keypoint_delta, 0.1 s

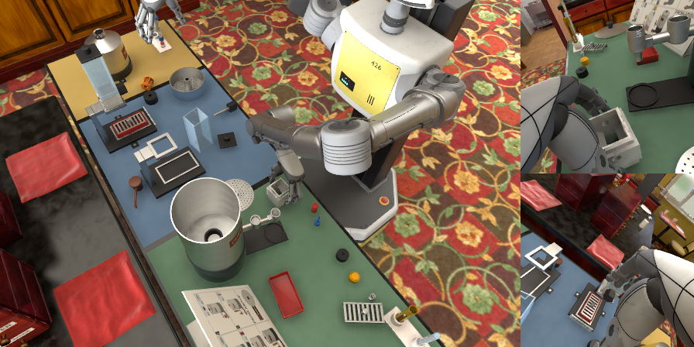R -277 686 924, 0 100 0, -79 0 -61, 104, tips 9 -10 133, 25 112 135, 7 113 135, -11 113 131. L 63 1018 572, -24 95 -19, -62 0 78, 74, tips 11 -6 134, 26 -96 136, 7 -95 135, -11 -43 71. Base. Camera 1076, 0 85 53, 100 0 0

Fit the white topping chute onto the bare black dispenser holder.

R500500500 L501506500502499497496499504t500500500i500500500m500502500r500500500
